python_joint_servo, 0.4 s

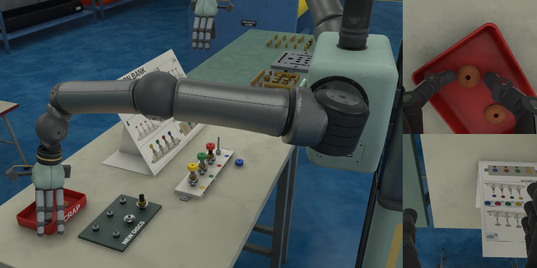R joints -26 146 27 84 -82 50 25, 528 -400 304, 0 0 -100, 0 100 0, 126, tips 0 -75 145, 23 74 147, 0 74 147, -23 74 147. L joints 100 14 -131 42 -69 20 -104, 743 322 26, 15 21 -97, 72 -69 -4, 33, tips 0 26 145, 23 -87 140, 0 -25 147, -23 -88 140. Torso joints 670. Base. Camera 89 1028 701, 27 -84 -46, -95 -30 -1
right.servo_j([-0.452, 2.554, 0.472, 1.470, -1.434, 0.865, 0.432])
right.gripper.move(0.126)
right.move_thumb(0.000, -0.075, 0.145)
right.move_index(0.023, 0.074, 0.147)
right.move_middle(0.000, 0.074, 0.147)
right.move_ring(-0.023, 0.074, 0.147)
left.servo_j([1.752, 0.250, -2.282, 0.727, -1.199, 0.346, -1.807])
left.gripper.move(0.033)
left.move_thumb(0.000, 0.026, 0.145)
left.move_index(0.023, -0.087, 0.140)
left.move_middle(0.000, -0.025, 0.147)
left.move_ring(-0.023, -0.088, 0.140)
torso.move(0.670)
base.move(0.000, 0.000, 0.000)

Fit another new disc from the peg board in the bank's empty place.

right.servo_j([-0.451, 2.553, 0.472, 1.471, -1.434, 0.865, 0.432])
left.servo_j([1.804, 0.261, -2.277, 0.755, -1.238, 0.358, -1.816])
left.gripper.move(0.037)
left.move_thumb(0.000, 0.028, 0.145)
left.move_index(0.023, -0.101, 0.130)
left.move_middle(0.000, -0.026, 0.147)
left.move_ring(-0.023, -0.101, 0.130)
